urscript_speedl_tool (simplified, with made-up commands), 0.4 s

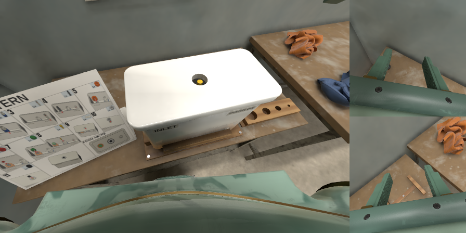R 410 131 469, 25 57 79, 96 -1 -29, 60. L -524 142 377, -41 59 69, 85 -2 52, 56. Base. Camera 504, 0 88 47, 100 0 0

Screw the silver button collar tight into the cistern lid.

right: speedl(in_tool([0.000, 0.000, 0.000, 0.00, 0.00, 0.00]), a=5)
right: rq_move(117)
left: speedl(in_tool([-0.169, 0.136, 0.100, -0.14, -0.62, -0.58]), a=5)
left: rq_move(124)
set_base([0.000, 0.000, 0.000])
